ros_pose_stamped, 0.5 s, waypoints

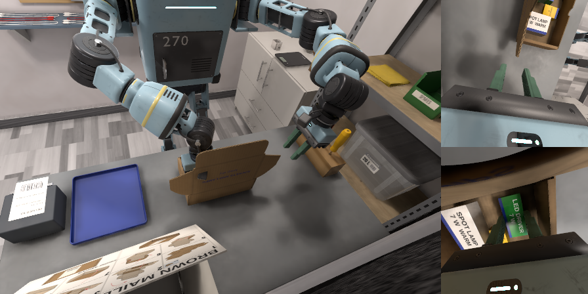R 551 -81 33, 15 0 -99, -2 -100 -1, 39. L 616 167 202, -2 -27 -96, -100 2 2, 34. Base. Camera 903 -222 673, -57 31 -76, 34 93 12
right_pose: {position: {x: 0.5505, y: -0.0812, z: 0.0332}, orientation: {x: -0.997, y: 0.012, z: -0.074, w: 0.003}}
right_gripper: {position: 0.0389}
left_pose: {position: {x: 0.6161, y: 0.1675, z: 0.2017}, orientation: {x: 0.694, y: -0.707, z: 0.088, w: 0.103}}
left_gripper: {position: 0.0335}
base: {forward: 0.0000, left: 0.0000, turn_left: 0.000}

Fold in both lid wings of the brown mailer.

right_pose: {position: {x: 0.5498, y: -0.0818, z: 0.0401}, orientation: {x: -0.997, y: 0.012, z: -0.073, w: 0.003}}
right_gripper: {position: 0.0501}
left_pose: {position: {x: 0.6167, y: 0.1673, z: 0.2012}, orientation: {x: 0.694, y: -0.708, z: 0.088, w: 0.103}}
base: {forward: 0.0002, left: 0.0001, turn_left: 0.000}
